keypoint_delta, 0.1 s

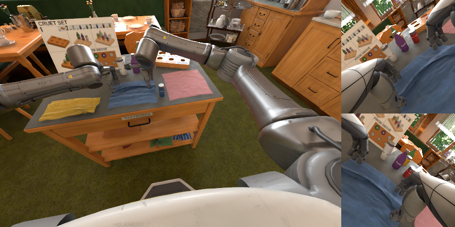R -130 408 547, 1 100 -1, -23 1 97, 52, tips 13 16 134, 27 84 137, 7 84 136, -12 80 132. L -310 407 512, 0 100 0, 11 0 -99, 51, tips 13 -16 134, 27 -84 136, 6 -82 136, -11 -82 132. Base. Camera 1254, 0 79 62, 100 0 0

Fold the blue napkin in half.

R497500503501500496499500504t500499500i498502498m500501500r500507499 L500501502500500495500500504t500502500i498498499m500496499r500495499 B500500500
